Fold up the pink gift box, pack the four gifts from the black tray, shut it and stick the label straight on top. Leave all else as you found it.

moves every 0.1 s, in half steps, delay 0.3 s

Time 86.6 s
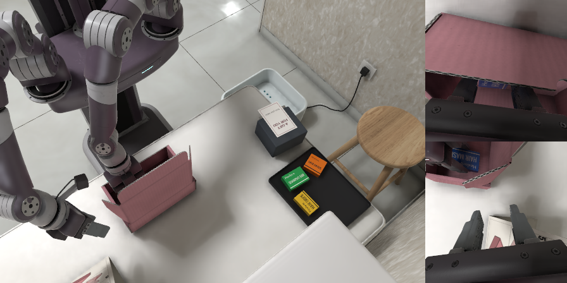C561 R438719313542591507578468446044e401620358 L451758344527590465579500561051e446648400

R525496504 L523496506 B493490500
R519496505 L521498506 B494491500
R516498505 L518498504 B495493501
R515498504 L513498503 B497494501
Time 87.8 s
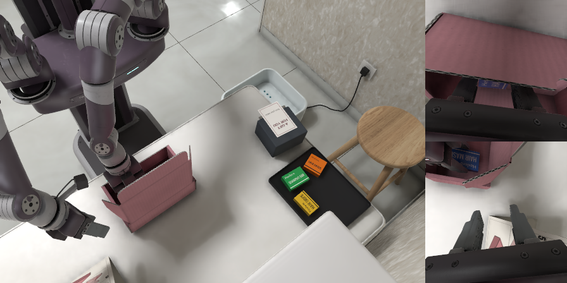C561 R438719313542590507578468446044e397621357 L451758345527590465579500561051e442647399

R508498519 L508498519 B505492500
R508498522 L508498522 B505491500
R507498523 L507498523 B506490500
R509496527 L507498526 B507489500
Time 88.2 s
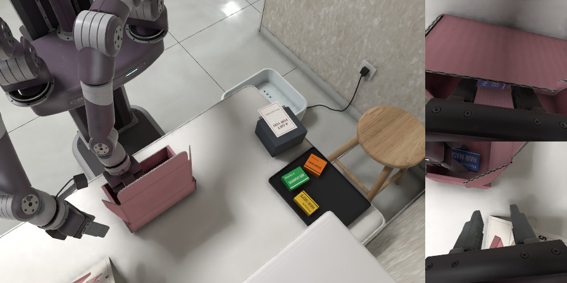C561 R438719313542590507578468446044e396620356 L451758344527590465579500561051e442646398

R511498529 L511498529 B507488500
R511498529 L512498530 B507487500
R512498533e503498510 L511498531e509498525 B508487500
R512496533e505490517 L511498531 B509486500
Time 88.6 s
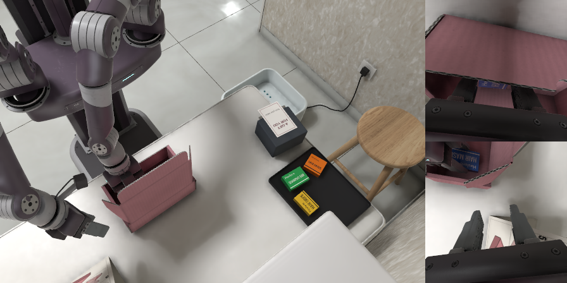C561 R438719313542590507578468446044e395618354 L451758344527590465579500561051e441645396

R512498533e505490517 L512498533 B509486499
R512498533e505490517 L512498533 B509486499
R510498533e505492517 L511498534 B508486500
R513496533e505490517 L513498533 B508486500
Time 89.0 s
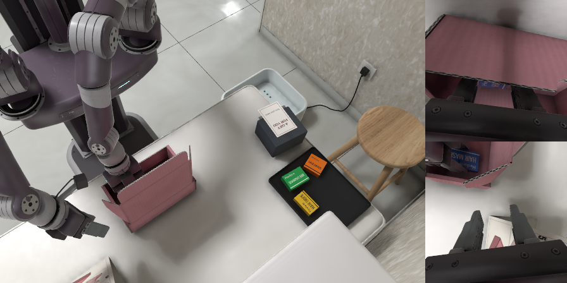C561 R438719313542590507578468446044e394616351 L451758344527590465579500561051e440644394

R511498531e506492515 L513498533 B508486500
R512498530e506492515 L512498530 B508487500
R511498529 L511498529 B508488500
R509498527 L509498527 B507488500
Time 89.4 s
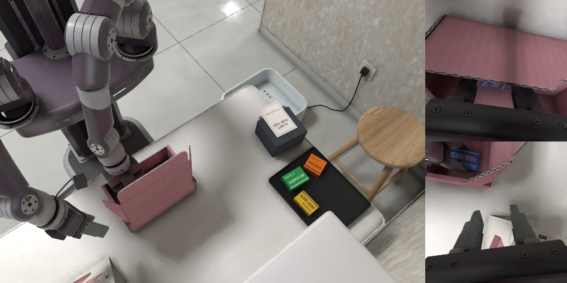C561 R438719313542590507578468446044e392614348 L451758345527590465579500561051e439643392

R510498526 L509498525 B506489500
R507498523 L507498523 B506491500
R507498521 L507498521 B505492500
R506498518 L508500516 B504493500
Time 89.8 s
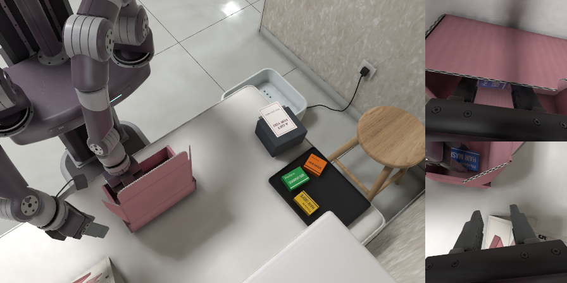C561 R438719313542590507578468446044e391613346 L451758344527590465579500561051e438642391

R505498514 L505500514 B503494500
R503496510 L503498510 B503496500
R502498507 L502498507
hold
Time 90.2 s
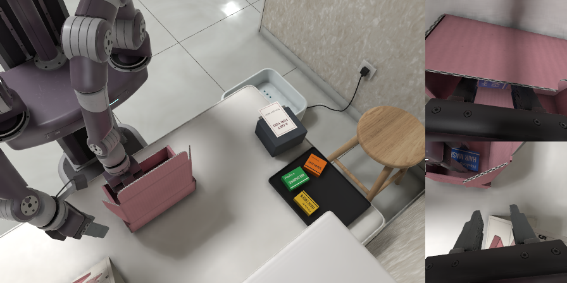C561 R437719313542590507578468446044e390612344 L451758344527590465579500561051e438642390

hold
hold
L499498502
hold
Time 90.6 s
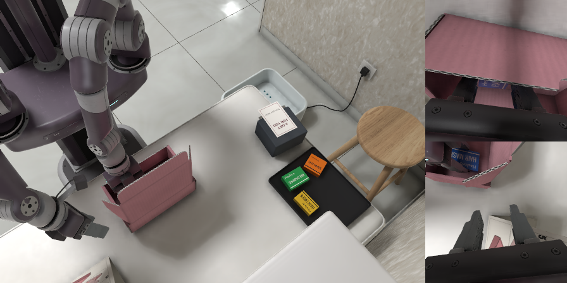C561 R438719313542590507578468446044e390612344 L451758344527590465579500561051e438642390

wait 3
R500500503e505496494 L499500502e500500497
Re507490488 Le499500494
Re511486483 Le499498494
Re509486482 L500500503e499498494
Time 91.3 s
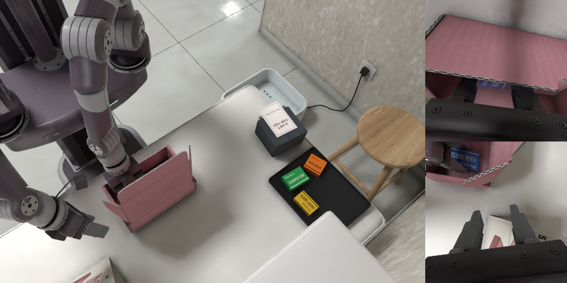C561 R438719313542590507578468446044e390612343 L451758344527590465579500561051e438642389

Re508488483 Le499498494
R498500503e507492488 Le501498496
Re503494492 Le500498497
Re502496494 Le500498500
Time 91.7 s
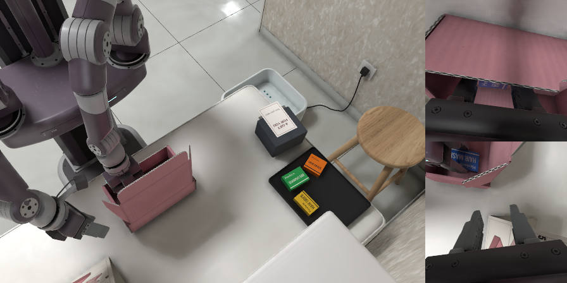C561 R438719313542590507578468446044e392609340 L451759344527590466579500561051e438642388

Re501496496 Le500498500
Re502496497 Le500498500
hold
hold
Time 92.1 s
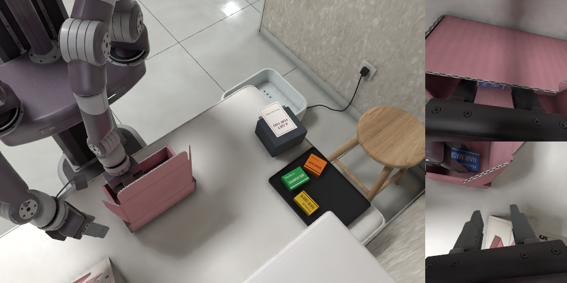C561 R438719313542590507578468446044e393608339 L451759344527590465579500561051e438642387

hold
L499498502500500500497
hold
hold
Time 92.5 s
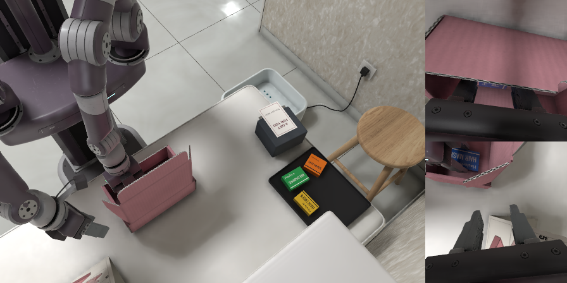C561 R438719313542590507578468446044e393608338 L451759344527590466579500561051e438642387

L502498501
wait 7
L499498502500500500510
hold
hold
hold
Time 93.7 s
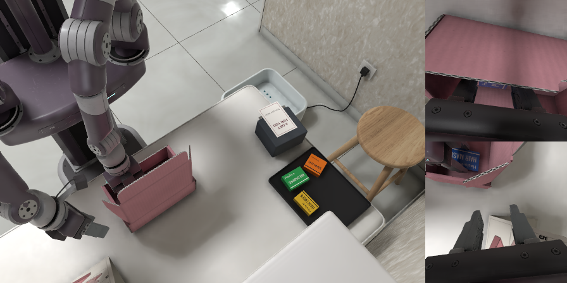C561 R438719313542590507578468446044e393608338 L451759344527590466579500561053e438641387

L500492503
L500472503
L499444507
L502414517
L511404534
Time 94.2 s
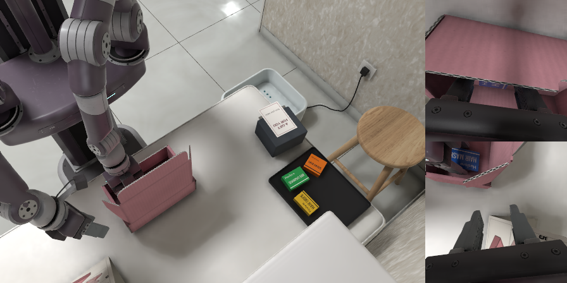C561 R438719313542590507578468446044e393608338 L451757344527590466579500561061e438639388

L536424564502500501500
L565454586505500504500
L583478595509500505500e553466559
Re501498498 L591490594511500506500e557474544
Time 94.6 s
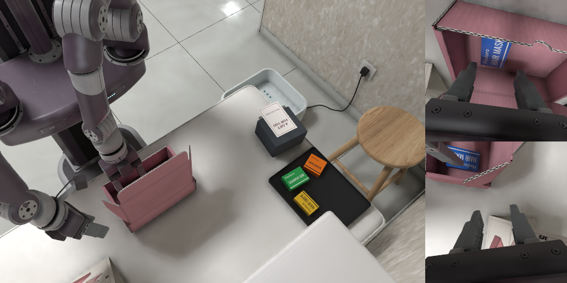C561 R438719313542590507578468446044e393608338 L452742348526590465579500561061e439626394

L591494592511498506500e554482545
L588496589511498506500e550486547
L578496579509498505500e546488529
Re499498502 L569494567508500503500e555482508
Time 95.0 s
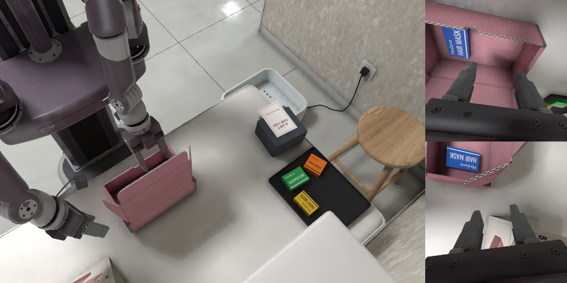C561 R438719313542590507578468446044e394608338 L470736368522593470580501560061e452617411

L560488550503500502500
L532502540
hold
hold
